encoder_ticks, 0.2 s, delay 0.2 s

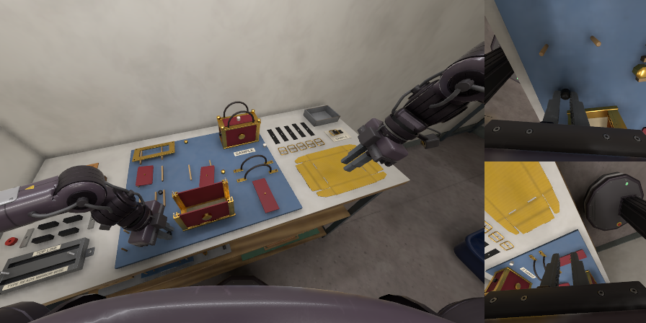R joints 139 72 -127 110 -80 31 43, 434 -300 215, 3 34 -94, -100 9 0, 17. L joints 106 83 -126 136 -62 -4 51, 301 235 28, 1 -26 -97, 100 5 0, 15. Torso joints 740. Base. Head 0 50. Camera 131 0 587, 64 0 -77, 0 -100 0
3627,2867,599,3297,1133,2403,2540,17,3250,2997,614,3595,1341,1999,2630,15,740,0,0,2048,2049,2616

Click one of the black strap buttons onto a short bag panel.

3627,2868,599,3297,1132,2403,2540,17,3256,3000,621,3602,1330,2006,2637,0,740,0,0,2048,2049,2616
